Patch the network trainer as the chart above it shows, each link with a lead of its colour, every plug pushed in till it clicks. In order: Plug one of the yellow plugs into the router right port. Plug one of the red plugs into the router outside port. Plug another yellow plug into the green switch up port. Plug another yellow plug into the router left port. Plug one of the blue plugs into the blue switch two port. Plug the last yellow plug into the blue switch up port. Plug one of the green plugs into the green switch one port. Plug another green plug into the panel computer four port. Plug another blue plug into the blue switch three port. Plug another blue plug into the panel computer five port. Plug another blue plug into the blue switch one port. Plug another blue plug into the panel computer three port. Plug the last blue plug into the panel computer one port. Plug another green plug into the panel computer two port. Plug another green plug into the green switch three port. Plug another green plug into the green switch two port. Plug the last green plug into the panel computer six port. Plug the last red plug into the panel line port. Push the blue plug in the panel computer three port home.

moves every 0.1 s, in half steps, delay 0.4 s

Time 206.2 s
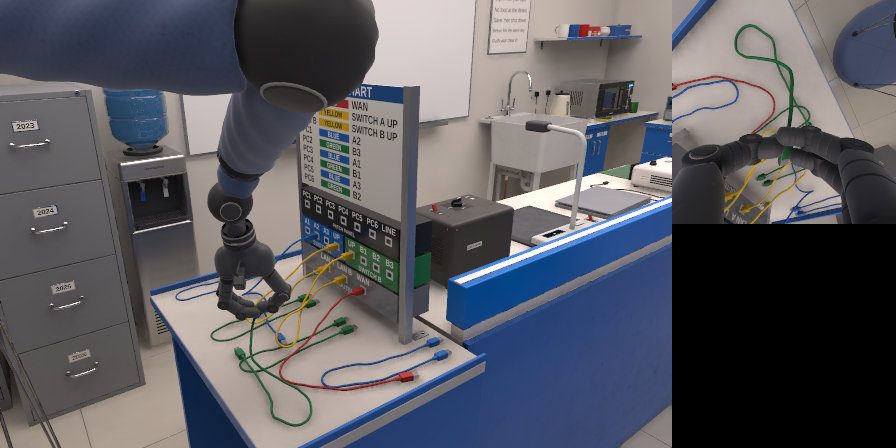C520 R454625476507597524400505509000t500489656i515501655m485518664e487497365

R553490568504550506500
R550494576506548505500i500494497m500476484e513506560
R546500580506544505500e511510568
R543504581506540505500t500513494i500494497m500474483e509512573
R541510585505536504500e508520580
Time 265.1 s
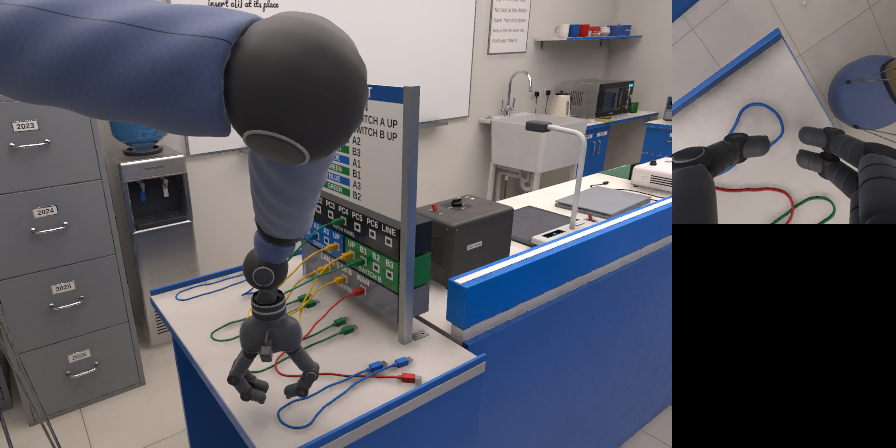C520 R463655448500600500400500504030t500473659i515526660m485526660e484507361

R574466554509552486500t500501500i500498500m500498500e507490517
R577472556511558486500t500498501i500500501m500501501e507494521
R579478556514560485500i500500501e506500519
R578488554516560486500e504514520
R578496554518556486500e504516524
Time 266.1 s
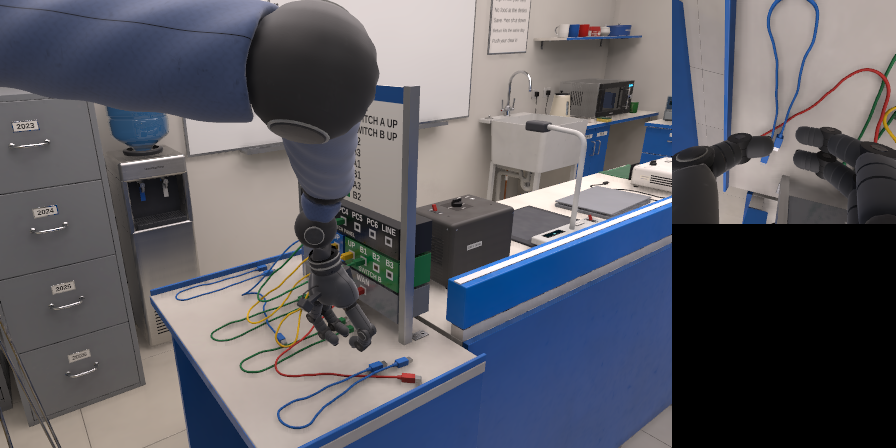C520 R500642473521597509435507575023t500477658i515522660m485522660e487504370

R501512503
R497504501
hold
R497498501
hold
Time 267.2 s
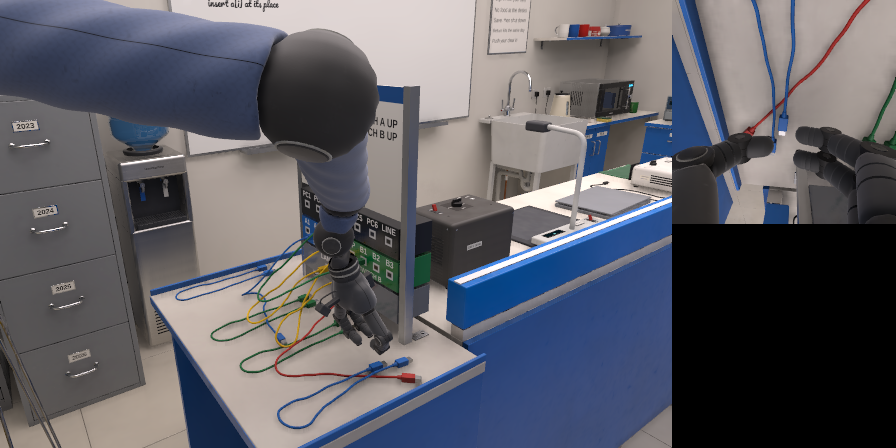C520 R509649480526596510447505585023t500477658i515522660m485522660e488510376

R499538502499506502500e500520518
R499536502500504500500e498522513
R498530499
R498522499
R496516498
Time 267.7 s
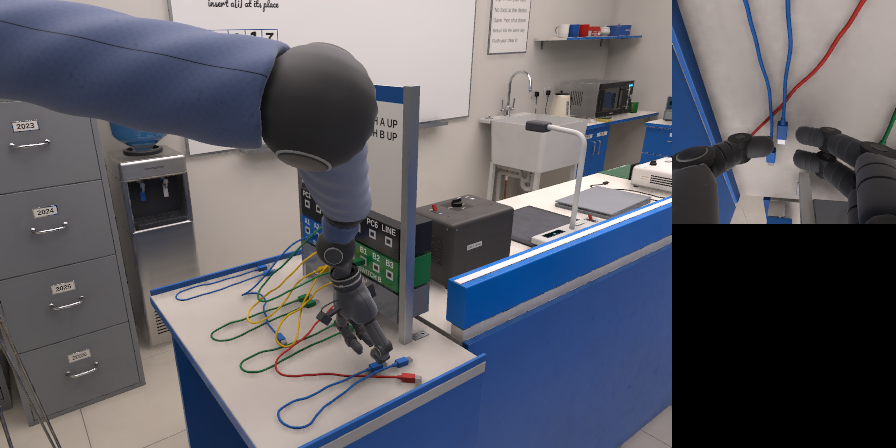C520 R510656480525596509450505586023t500477658i515522660m485522660e488513379

R496510500
R497504501
R497502501
Rt500499501
hold
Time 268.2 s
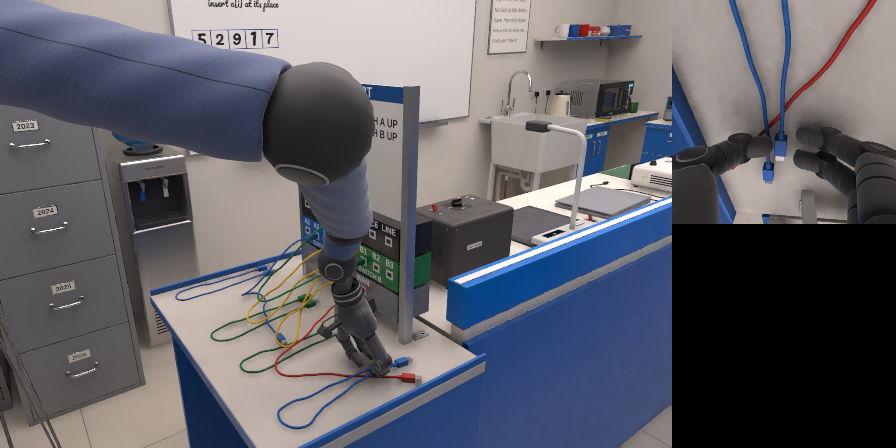C520 R510663480525596508451505587023t500477658i515522660m485522660e487517381

hold
hold
Ri500501501
Rt500505500i500496500m500495500
R498500499i500495500
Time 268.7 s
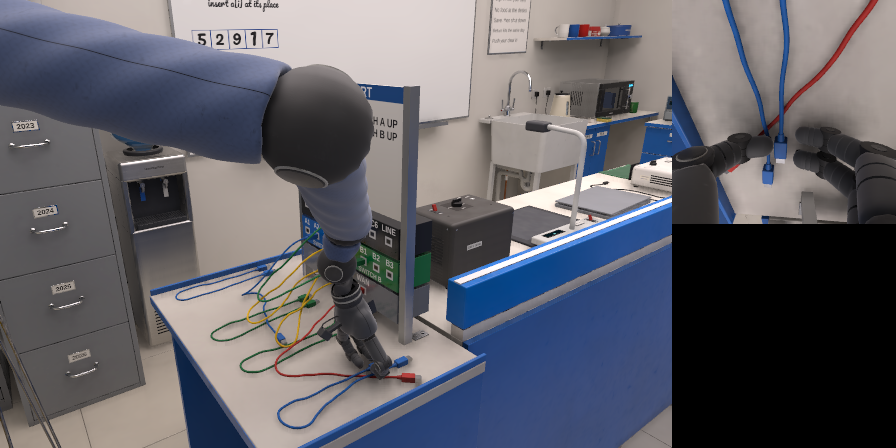C520 R510664480525596509451505587023t500476658i515522660m485522660e487518382

hold
R496498498t500503500i500496500m500495500
Ri500496501
Rt500498500i500496500m500501500
Ri500496500
Ri500495500m500501500
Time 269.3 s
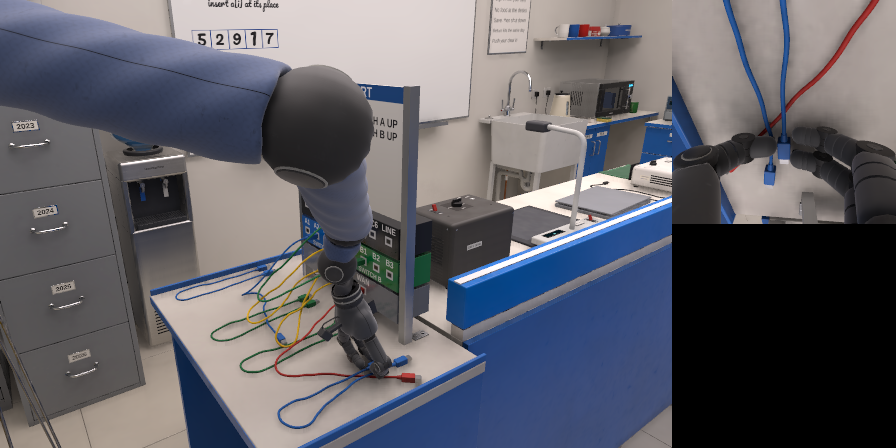C520 R510664480525596509451505587014t500481658i515518659m485518660e487518382

R497500501
Ri500496501
R498498499i500496501
Ri500495501
Rt500505498i500498498m500496498
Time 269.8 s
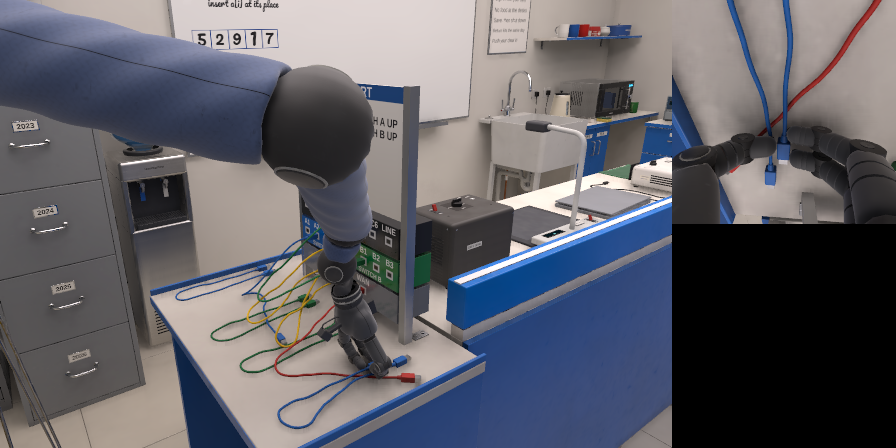C520 R510664480525596509451505587012t500480658i515512660m485517660e487518381

Rt500510496i500495496m500492497
Rt500513494i500492494m500490495
hold
Rt500512495m500490496
hold
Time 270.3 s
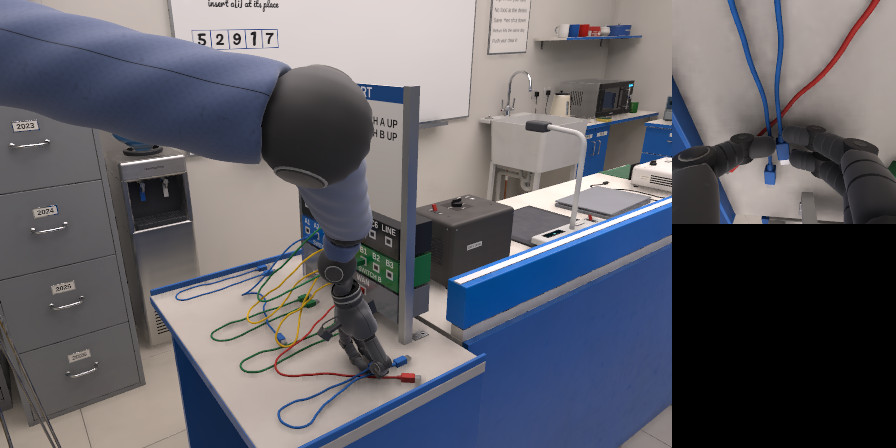C520 R510664480525596509451505587010t500480658i515507660m485517660e487518382

hold
hold
hold
hold
R497490501t500517491i500486492m500486493
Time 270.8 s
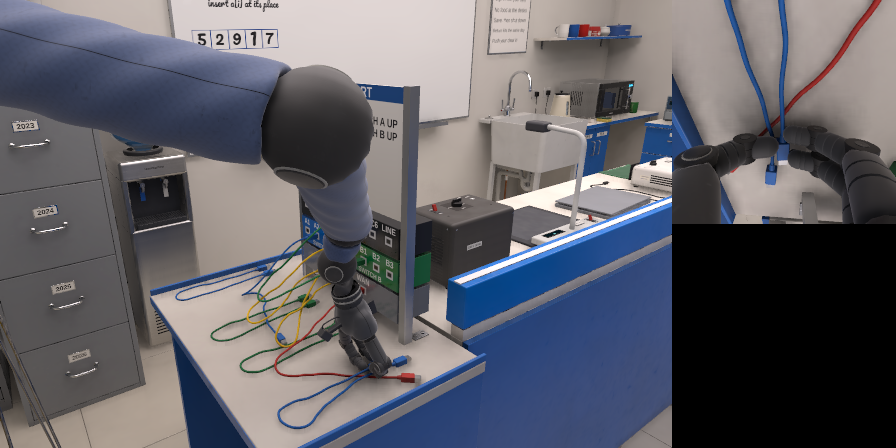C520 R510664480525596509451505587007t500482658i515508660m485515660e487518381

R497480501t500518490i500484491m500485492
R495464502i500484491m500486493
R492450503t500514492i500487492m500488494
R485434504i500487492
R477422506e504466491
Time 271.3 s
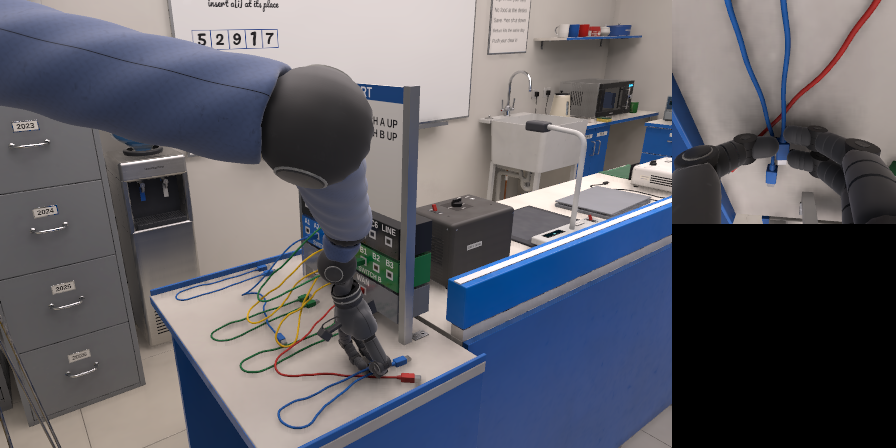C520 R510663480525596509451505587006t500483658i515509660m485514660e487518381

R465412512t500515492i500486492e507456495
R456410517501500503500t500517490i500484491m500486493e504462495
R448412524502498501500t500519489i500483490m500485492e504464500
R442414527502498501500t500520488i500482489m500484491
R435420533502498501500m500483490
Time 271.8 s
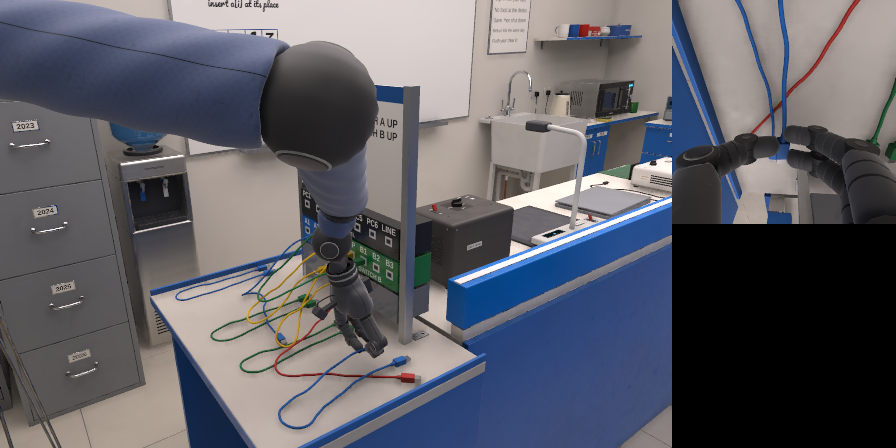C520 R507649480526596509451505587006t500483659i515509661m485514660e488511378

R432426538502498501500t500520487i500481488
R430434544501498503500e508476537
R430438548503498504500e508474544
R424446554504498502500e507480554
R425452557502498501500e508486562
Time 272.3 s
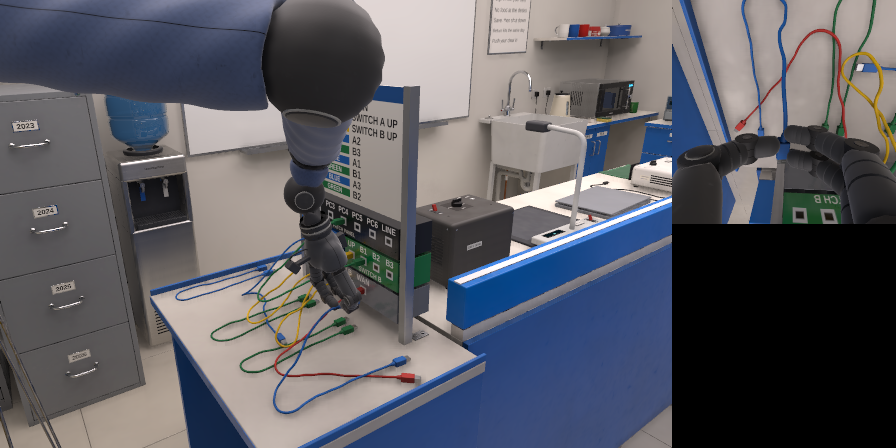C520 R494627487525596512450502586005t500484659i515509662m485514661e489501378

R426458564502498501500t500519488i500482489m500484491e508488571
R427466571504498502500t500515491i500485491m500487493e507472581
R432476576504496502500e503462590
R436482580504496502500m500486493e497472592
R443492586504498502500m500487493e494496590
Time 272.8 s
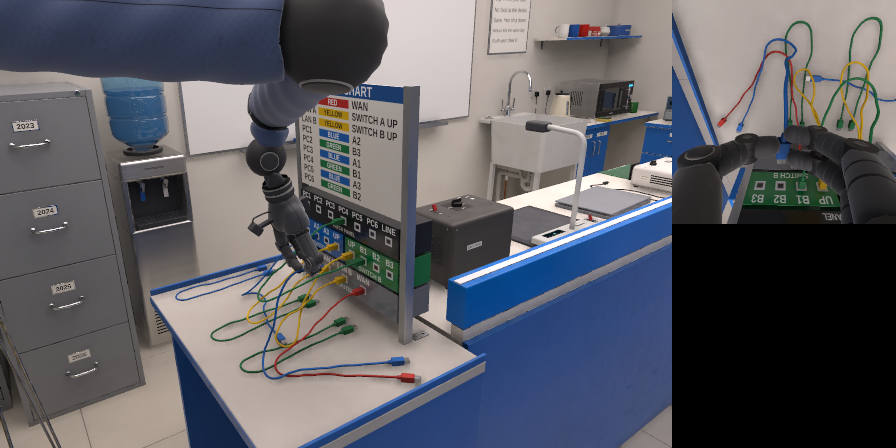C520 R475612500524596515448499585005t500484659i515509662m485514661e492495392

R453506588504498502500e491512587
R470514594
R485526595504498500500
R504532591t500516490m500486492
R522542582504498500500t500518489i500483490m500485492
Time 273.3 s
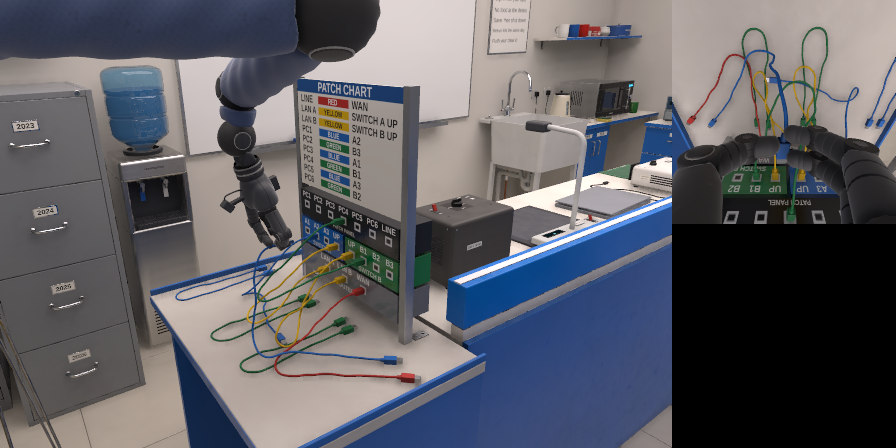C520 R458607520522596519446496584005t500484659i515509662m485514661e491489418

R545544573t500519487i500482488m500483490
R558544564t500520487i500481488
R560540549
R557532539
R545520526
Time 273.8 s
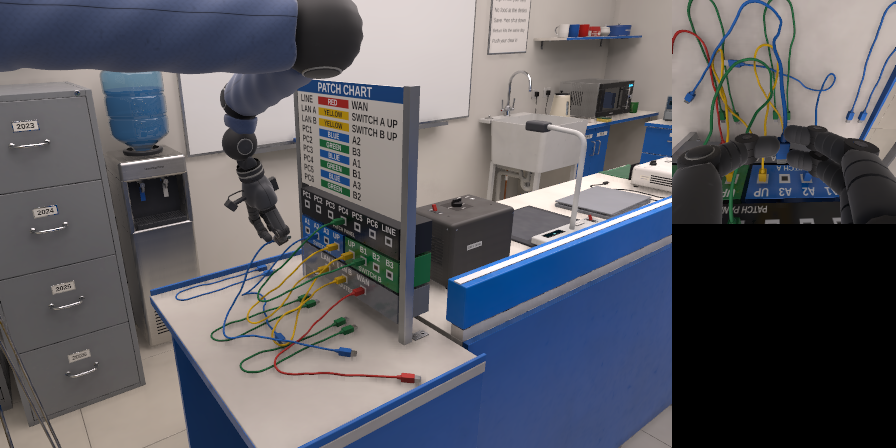C520 R457615545521595521445494583005t500484659i515509662m485514661e488496438

R533512518
R520508510t500519488i500482489m500484491
R508504506t500516491i500485491m500486493
R501500503t500515491m500487493
hold
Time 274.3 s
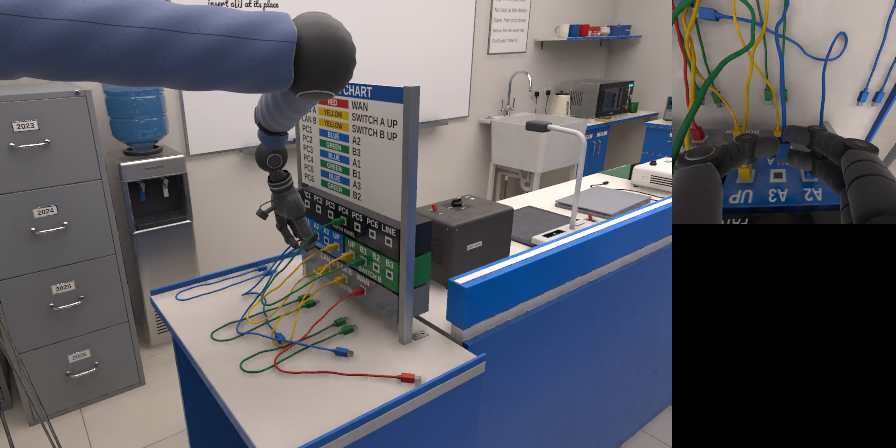C520 R472625558521595522445493583005t500484659i515509662m485514661e486503443

hold
R498498499
hold
hold
R501492503499500502500
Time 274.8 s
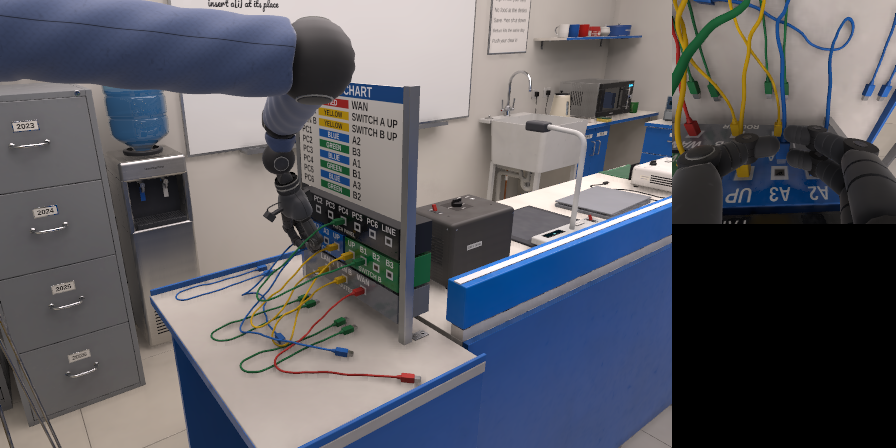C520 R475626560521595522445493583005t500483660i515509662m485514661e485505443

R503488504498498504500
R506486505497498505500
R508488506497500505500
R506490505498500504500
R505494504
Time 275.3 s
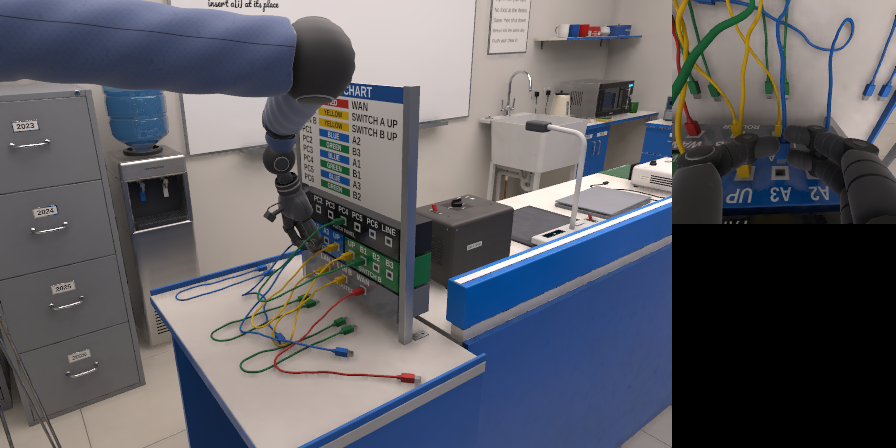C520 R475626560521595522445493583005t500483660i515509662m485514661e485505443

R505498504
R504500506
R504502506
R504502506
R505498504t500516490i500484490m500486492
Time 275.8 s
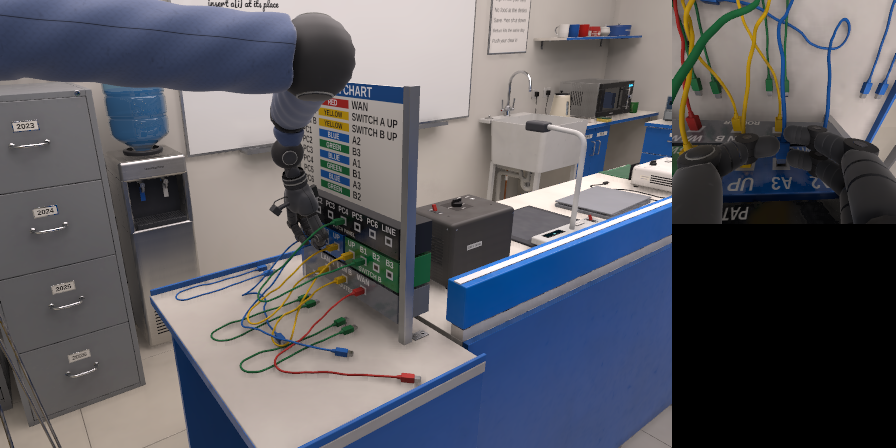C520 R478624561517596521444492583005t500483660i515509662m485514661e485503444

R506498505t500518488i500483489m500485491
Rt500520487i500481488m500483490
hold
Rt500521486
hold
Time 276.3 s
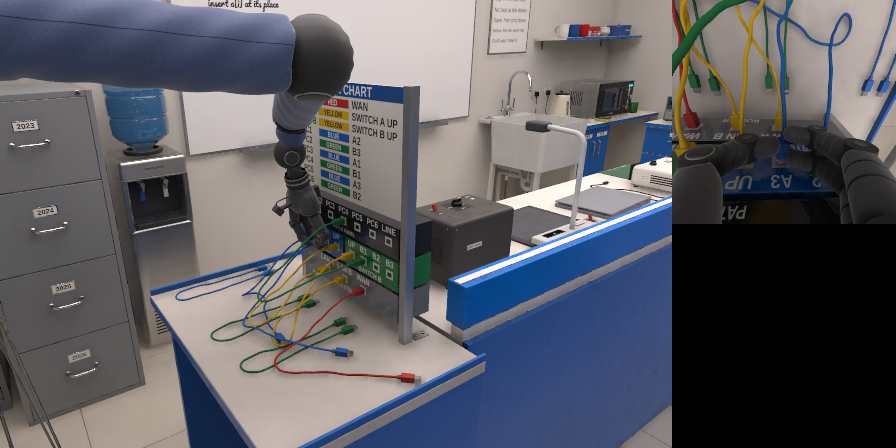C520 R479624562517596521444492583005t500483660i515509662m485514661e485504444

hold
R508498506
R512498508
R514498511e496498509
R518498513e496496509
R520500514
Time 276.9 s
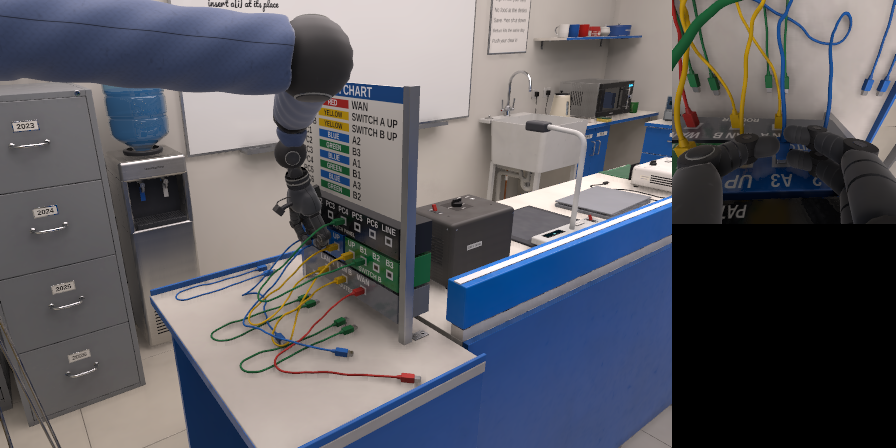C520 R479624562517596521444492583005t500483660i515509662m485514661e485504445

R520502514
hold
hold
R515502510
hold
